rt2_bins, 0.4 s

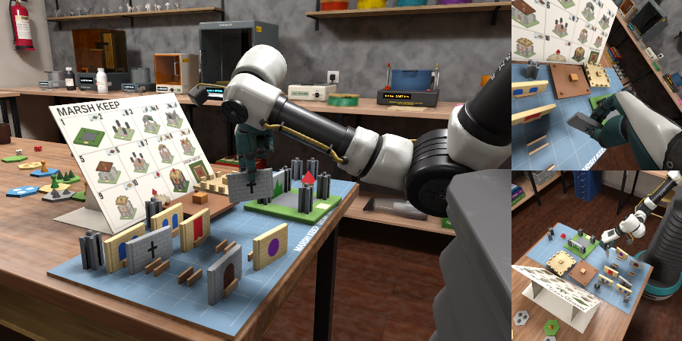R 447 -471 142, -7 -3 -100, 45 -90 -1, 7, tips 15 36 124, 24 57 126, 7 59 125, -10 43 56, -22 42 51. Base. Camera 224 235 357, 28 -92 -27, -96 -29 0

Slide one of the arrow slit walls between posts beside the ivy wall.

0 117 83 138 125 133 72 255 128 128 128 128 128 128 128 128 128 128 128 128 128 128 128 128 128 128
